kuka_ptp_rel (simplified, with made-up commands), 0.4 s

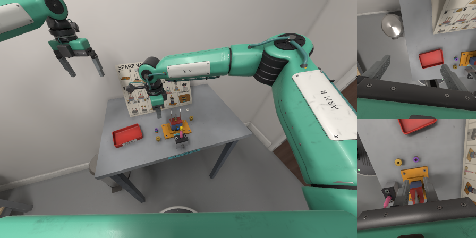R joints 107 5 -103 88 -73 79 -28, 550 91 140, 1 0 -100, 96 29 1, 30. L joints 124 50 -109 83 110 -100 31, 625 378 302, 0 0 -100, 0 -100 0, 110. Torso joints 588. Camera 136 2 530, 69 -1 -72, -1 -100 0

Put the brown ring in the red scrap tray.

R: PTP_REL {A1 0.56, A2 9.22, A3 -0.31, A4 5.73, A5 -1.00, A6 0.88, A7 -3.33}
L: PTP_REL {A1 -0.05, A2 0.05, A3 -0.01, A4 -0.15, A5 -0.01, A6 0.00, A7 -0.19}
